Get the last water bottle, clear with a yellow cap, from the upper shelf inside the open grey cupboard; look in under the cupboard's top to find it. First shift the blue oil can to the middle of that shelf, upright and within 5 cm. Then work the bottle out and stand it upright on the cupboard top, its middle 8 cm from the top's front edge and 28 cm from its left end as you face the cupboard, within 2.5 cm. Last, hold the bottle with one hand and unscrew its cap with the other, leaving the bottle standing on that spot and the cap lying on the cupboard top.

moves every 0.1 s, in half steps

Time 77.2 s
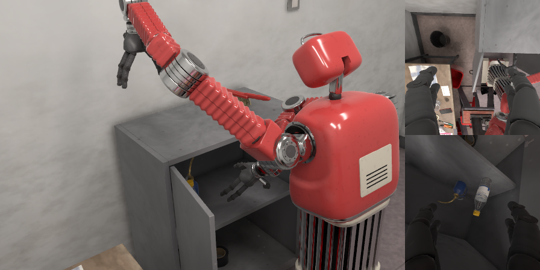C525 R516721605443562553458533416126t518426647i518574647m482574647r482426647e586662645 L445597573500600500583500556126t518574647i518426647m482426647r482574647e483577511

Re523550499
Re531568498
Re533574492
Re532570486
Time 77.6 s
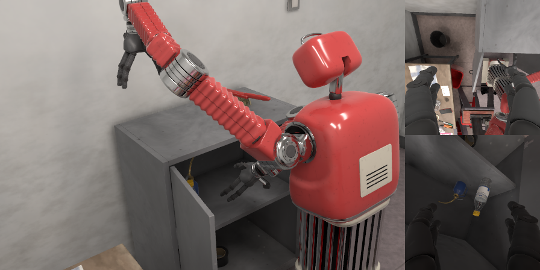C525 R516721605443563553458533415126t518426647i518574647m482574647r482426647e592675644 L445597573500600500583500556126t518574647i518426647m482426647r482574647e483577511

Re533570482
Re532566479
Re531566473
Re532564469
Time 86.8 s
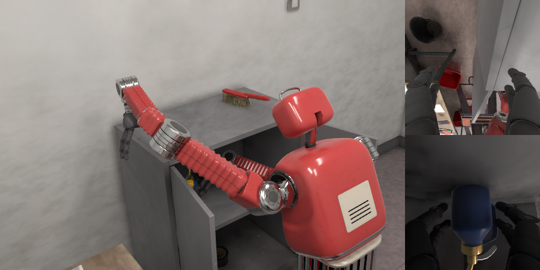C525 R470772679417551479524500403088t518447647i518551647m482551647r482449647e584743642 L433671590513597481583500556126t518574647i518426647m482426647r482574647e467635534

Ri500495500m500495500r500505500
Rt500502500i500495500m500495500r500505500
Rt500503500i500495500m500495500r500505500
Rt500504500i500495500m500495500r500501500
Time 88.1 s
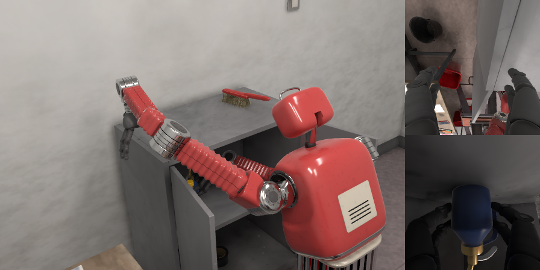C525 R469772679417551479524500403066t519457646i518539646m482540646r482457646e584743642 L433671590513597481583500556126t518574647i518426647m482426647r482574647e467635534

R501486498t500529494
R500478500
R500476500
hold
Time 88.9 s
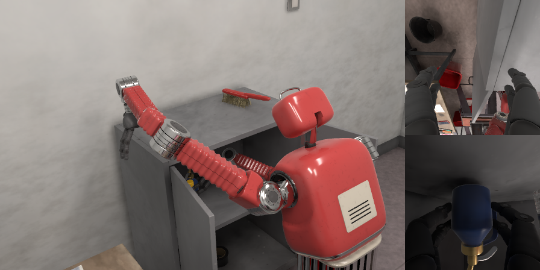C525 R470769679416551480523500403066t519457646i518539646m482540646r482456646e584743642 L433671590513597481583500556126t518574647i518426647m482426647r482574647e467635533

R555496495502522501500
R572496495500530500500
R575490495499532502500
R571492494499530502500
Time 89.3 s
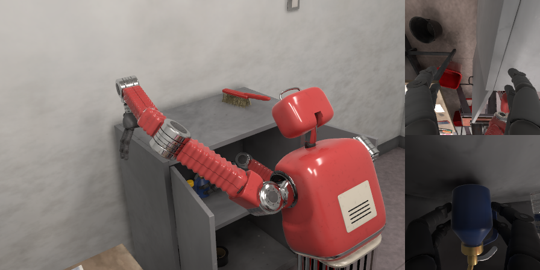C525 R486769679414551499501500400066t519457646i518539646m482540646r482456646e597759633 L433671590513597481583500556126t518574647i518426647m482426647r482574647e467635534

R563496494499526502500
R548502495502520501500
R534506497502514501500e520522465
R518510498500508500500
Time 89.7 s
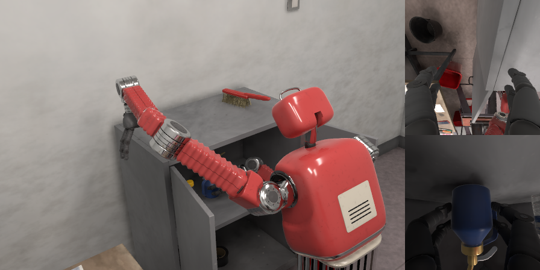C525 R495771679415551511487500401066t519457646i518539646m482540646r482456646e605767624 L433671590513597481583500556126t518574647i518426647m482426647r482574647e467635534

R510512497500504500500t500525495i500464489m500464490r500537491
R504506498500502500500t500511499i500484498m500484498r500516499
Rt500499500i500500501m500500501r500500501
Ri500501500m500501500r500499500
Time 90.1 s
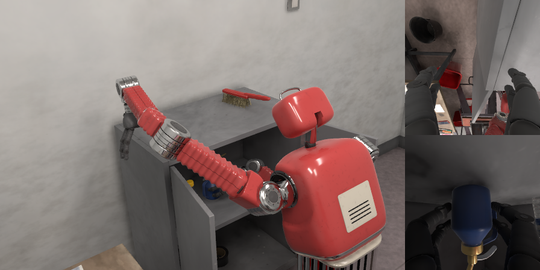C525 R496772679415551512486500401070t519455646i518541647m482542647r482454647e606768622 L433671590513597481583500556126t518574647i518426647m482426647r482574647e467635534

hold
Rt500499500i500500499m500500499r500500499
Rt500498500i500501500m500501500r500499500
Rt500495500i500507500m500507500r500495500
Rt500493500i500510500m500510500r500492500
Rt500496500i500508500m500507500r500494500
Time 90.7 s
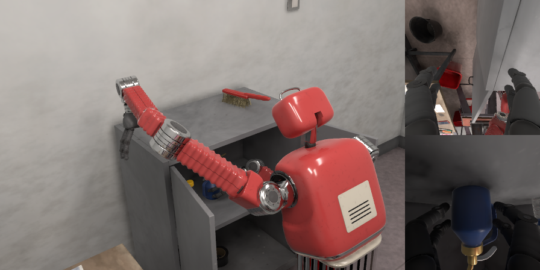C525 R496773679415551512486500401084t519449646i518549647m482550647r482448647e606768622 L433671590513597481583500556126t518574647i518426647m482426647r482574647e467635534

Rr500498500
Ri500501500r500502500
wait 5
R502496501
hold
R500496500
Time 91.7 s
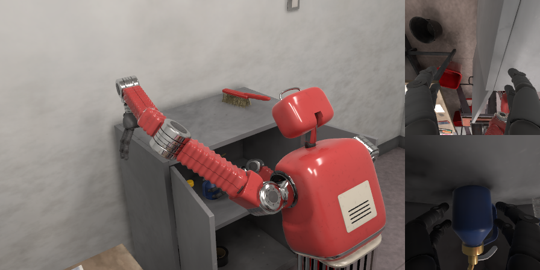C525 R496772679415551512486500401086t519449646i518551647m482551647r482449647e606768622 L433671590513597481583500556126t518574647i518426647m482426647r482574647e467635534

hold
hold
R514496498t499499500i500501500m500501500r500499500
R528494495t499495500i500505500m500504500r500496500
R540494492t500492500i500508500m500508500r500492500
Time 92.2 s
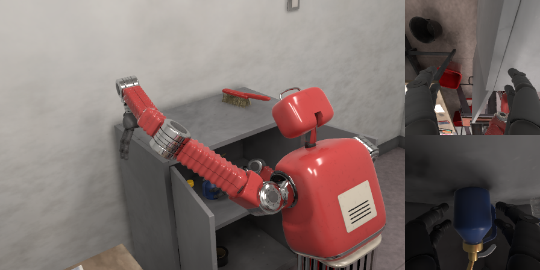C525 R499772678415551512486500401088t518448646i518552647m482552647r482448647e608769622 L433671590513597481583500556126t518574647i518426647m482426647r482574647e467635534

R546494491t500491500i500509500m500509500r500491500
R551490480500502500500
R552480466502506501500e533520457
R540474438503512502500e524522429
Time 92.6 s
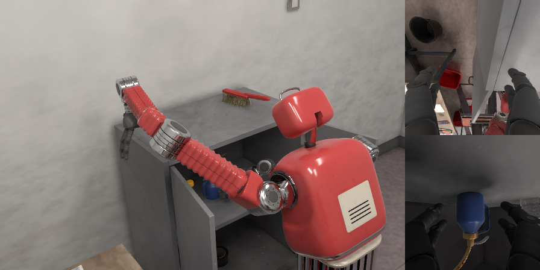C525 R510770674415551515484501401105t518439646i518560647m482561647r482439647e616773616 L433671590513597481583500556126t518574647i518426647m482426647r482574647e467635534

R526472415503516502500e514518409
R519474408504518501500e508512397
R517474404504518501500t500505500i500499500m500499500r500501500e515508404
R509474405505514504500i500495500m500496500r500504500e530506435
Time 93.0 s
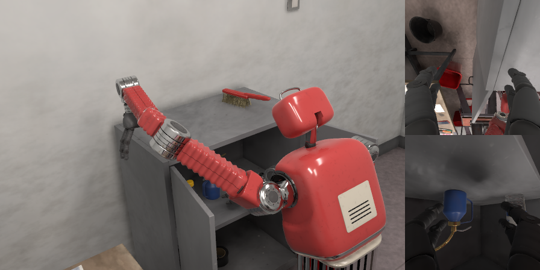C525 R515765655418550527471503404105t518440646i518561647m482561647r482439647e620776595 L433671590513597481583500556126t518574647i518426647m482426647r482574647e467635534

R497476409504504508500e535504459
R480480414502488514500t500502501i500496501m500496501r500504501
R464486427503474520500t500512501i500483501m500482501r500518501
R454494447502468521500t500499500i500499500m500499500r500501500
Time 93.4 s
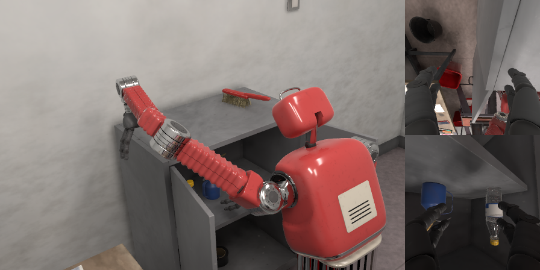C525 R511761636411541523477503403090t518446647i518553647m482553648r482447648e626777590 L433671590513597481583500556126t518574647i518426647m482426647r482574647e467635534

R451496462500464520500t500505500i500490500m500490500r500510500
R454498479497464518500t500494499i500508499m500508499r500492499e505498582
R459500488497466515500m500506499e499494583
R475498494497478510500
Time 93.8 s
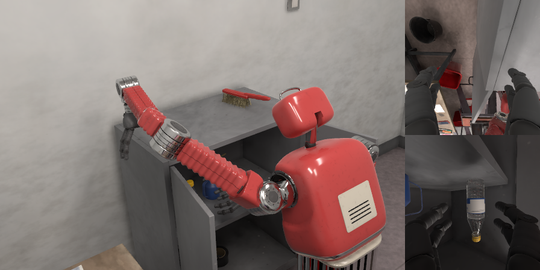C525 R500761630404528498502501400091t518445647i518553647m482553647r482447647e628776606 L433671590513597481583500556126t518574647i518426647m482426647r482574647e467635534

R488496499498488506500
hold
hold
hold
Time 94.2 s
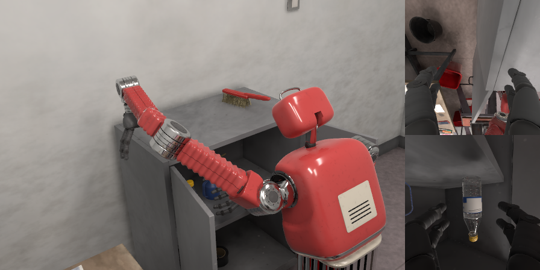C525 R498760629404526493507500400096t518444646i518556647m482556647r482444647e628776610 L433671590513597481583500556126t518574647i518426647m482426647r482574647e467635534

R470504498501500498500t500502500i500498500m500498500r500502500
R437510494501500496500
R424510492501500496500e427486495
R427508492501500496500
